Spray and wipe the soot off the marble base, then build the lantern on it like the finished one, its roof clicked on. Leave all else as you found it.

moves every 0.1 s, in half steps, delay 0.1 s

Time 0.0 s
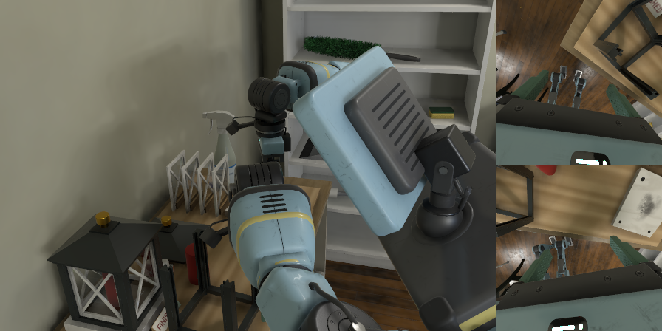C527 R508645498500600500491500600110e569599545 L500651412500600501491499600110e518610338

hold
R500496500 L500496500
R500486500e504486499 L500486500e494508502
R502474499e506470498 L503474501e491506505
R502464499e506458498 L503464501e494494507
R500456500e507452495 L500456500e496484508
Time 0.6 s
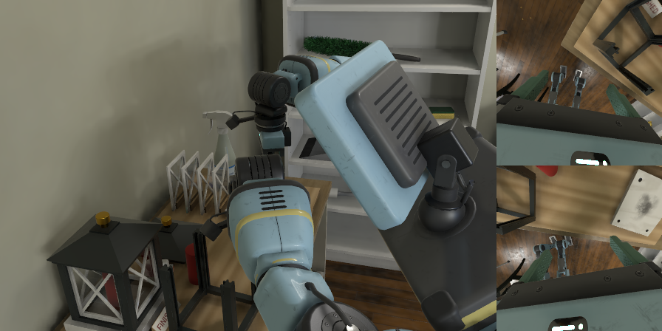C527 R508640498500600500491500600110e569593544 L501646412500600501491499600110e517610339

R500446500501500502500e508450493 L500446500501500502500e499478509
R500452500e507454495 L500450500e501476508
R500458500e505456496 L500458500e500474506
R501460502e505456496 L500462500e502472506
R500462500e506458498 L500462500e502470506
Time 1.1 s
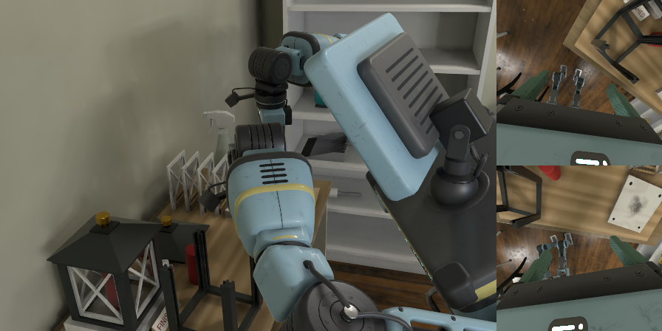C527 R508626498500600500491500600110e571580542 L501632412499600501491499600110e517603341

R500462500e503458497 L501462502e502470506
R500462500e506456498 L500462500498500501500e504470505
R500460500e506454498 L500460500e504468505
R500456500e507452497 L500456500e506466504
R500458500e507452495 L502458499e506468504
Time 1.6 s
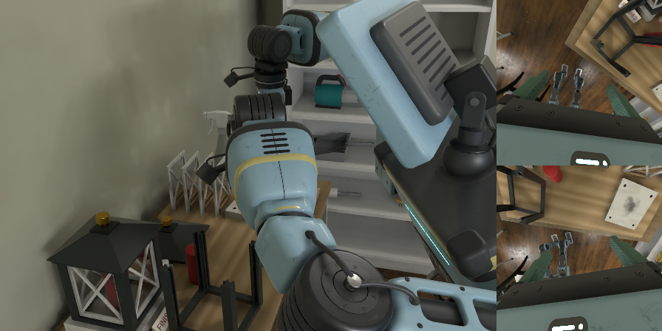C527 R508615498499600500491500600110e572567541 L501621412498600501491499600110e518594342

R502462499e506454498 L502462499e508470504
R502460499e506452498 L501460502e508468505
R500460500e507448495 L501460502e510468505
R498466501e504450494 L500466500e510472505
R497472499e502452495 L497472499e510478505
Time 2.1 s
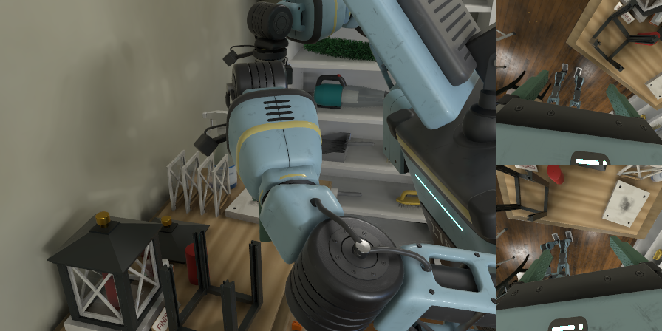C527 R509604498500600500491500600110e573553540 L501610412498600500491499600110e521585344

R497484499e500458496 L497484499e510488505
R496496500499500498500 L498498501501500497500e504504505
R498504501 L498506501e499512503
hold
hold
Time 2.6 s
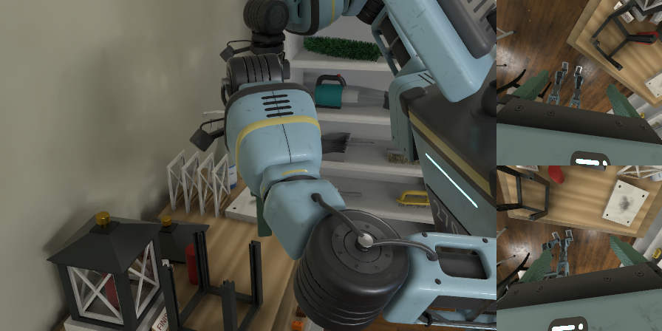C527 R508603498501600500491500600110e573548539 L500609412500600501491499600110e521585345

hold
hold
B499499501
B498495503
B496491505
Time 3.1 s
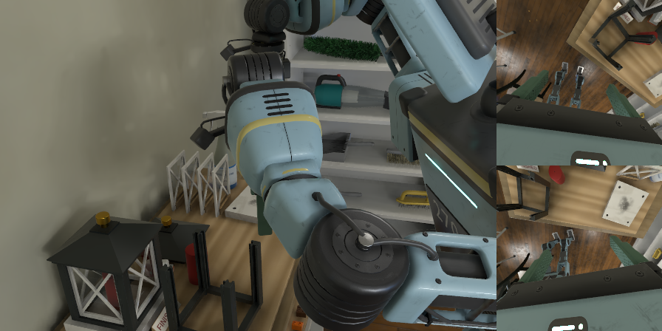C527 R508603498501600500491500600110e573548540 L501609412500600501491499600110e522585345

B495487507
B493483509
B492480511
B490477514
B489474516
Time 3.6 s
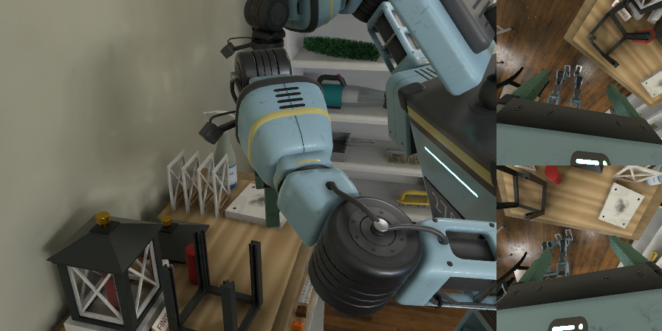C527 R508603504501600500487500599110e571548549 L504609418500600501487499599110e528585352

B488471517
B487469518
R499500503 B486467519
B485465520
B485464521
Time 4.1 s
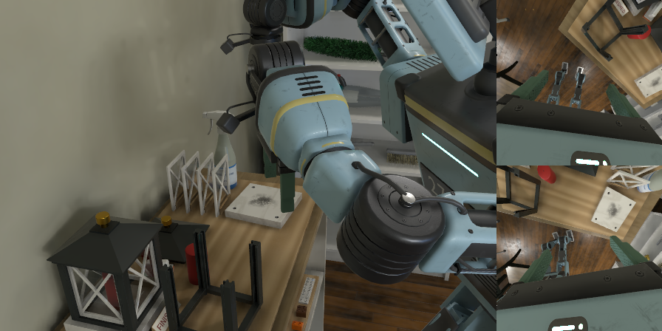C527 R507603515501600500480500598110e567548564 L510609429500600501480499598110e538585365

B485463521
B485462522
B485462522
B485462521
B485464521
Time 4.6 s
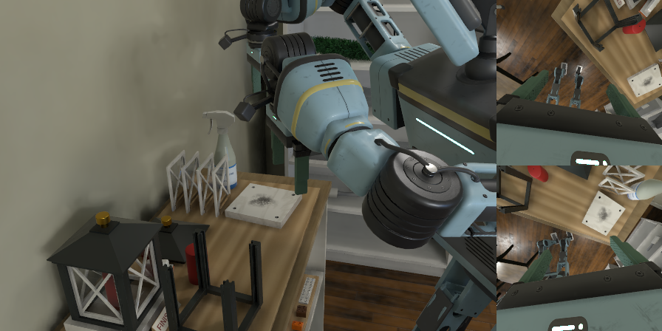C527 R505603528501600500472500596110e561548582 L515609443499600501472499596110e549585381

B485465521
B486466520
B487468518
B488470517
B489473515
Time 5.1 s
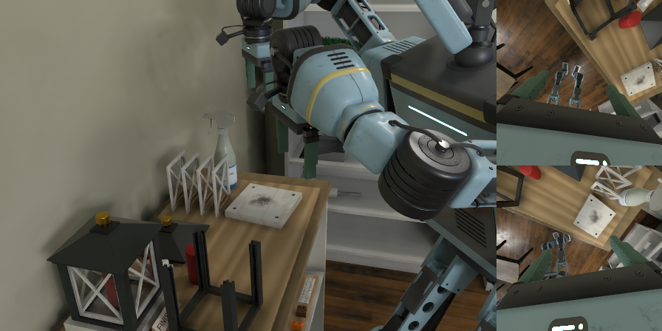C527 R503603540501600500465500594110e554548597 L519608455499600501464499593110e557585396

L499500498 B490476514
B491480512
B492483510
B494487508
B496491506
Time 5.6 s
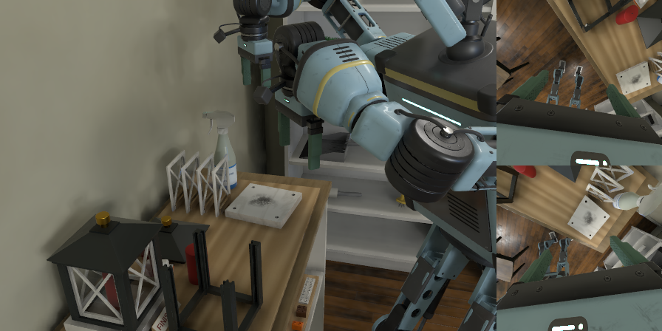C527 R501603546501600500461501592110e550548605 L520608463499600501460499592110e562585405

B498494503
hold
hold
hold
hold
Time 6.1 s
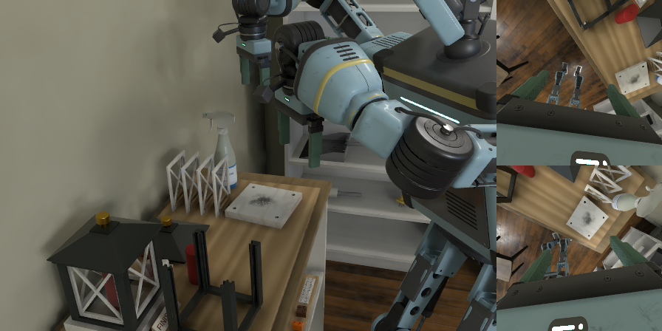C527 R501603547501600500460500592110e549548607 L520609463499600501460499592110e562585406

hold
R499502503500500500462
R492508514500504500500
R483516530500510500500
R472526551500518500500
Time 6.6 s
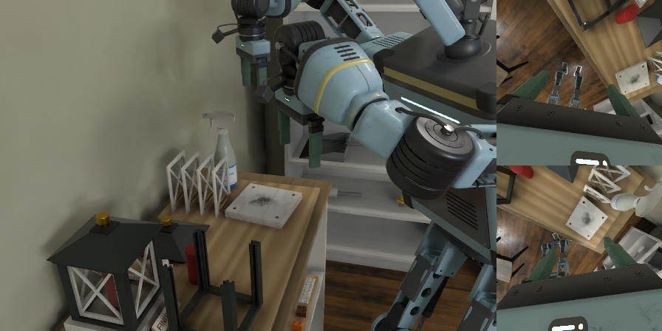C527 R499604550501600500464500593074e549550608 L521608463499600501460499592110e562585406

R463534567500522500500
R460538575500524500500
R458540576500526500500
R458540576500526500500
R458540576503526501500
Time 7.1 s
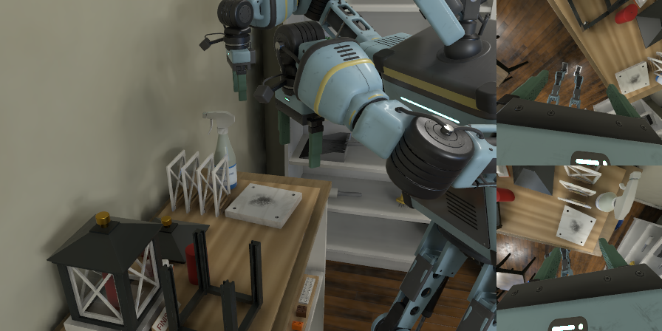C527 R488615570501600499486501599072e549561617 L520608463499600501460499592110e562585406

R458540576503526501500
R459538573500524500500
R461538572500524500500
R462536570503524501500
R471528554503518501500
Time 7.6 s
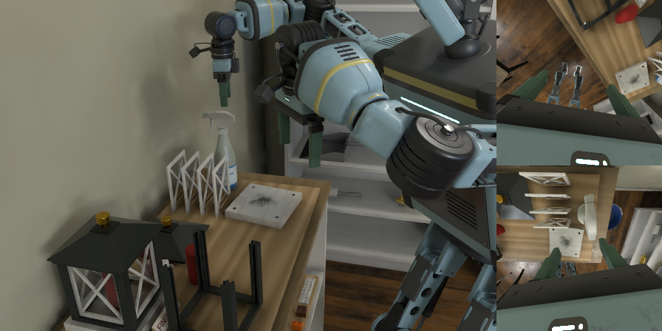C527 R477625590501600500510500599072e548569620 L520608463499600501460499592110e562585406

R479518536500512500500
R489508517
hold
hold
hold
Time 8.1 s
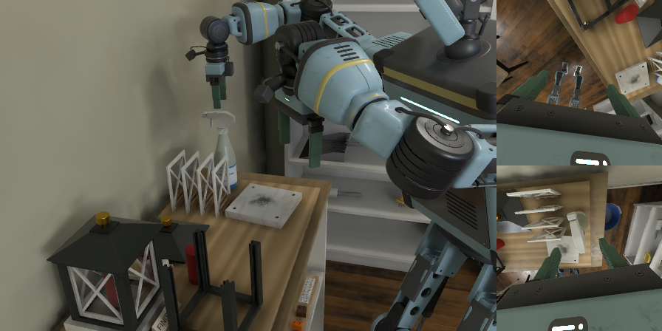C527 R474628595501600499515500599072e547570620 L520608463499600501460499592110e562585406

hold
R499522498501496502500
R499548498501494502500
R500564500501496502500
R500572500e496524506
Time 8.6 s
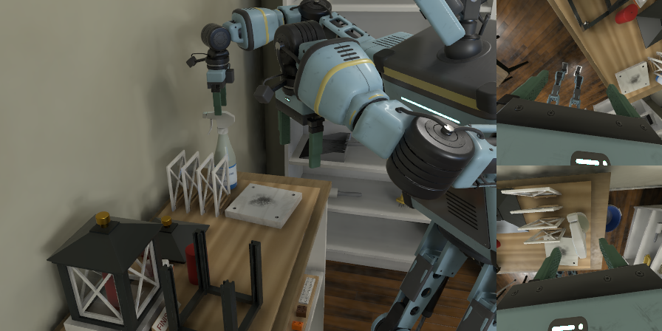C527 R474637595500600500513500599072e546574621 L520609463499600501460499592110e562585406

R500574500500498500500
R500574500
R500564500
R500550500
R500526500
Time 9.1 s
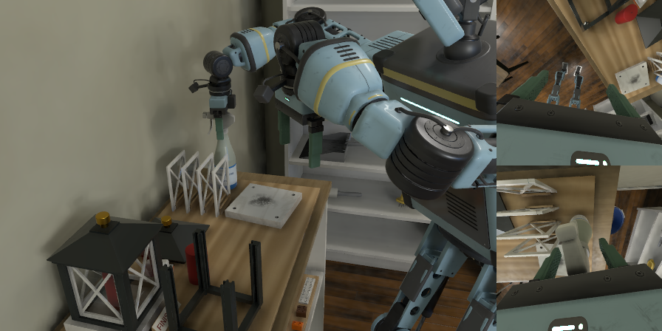C527 R474655595500600500512500599072e544580622 L520608463499600501460499592110e562585406

hold
R503506501500500500460
R501506502499500498460
R501506502501500497460
R500506500502500499460
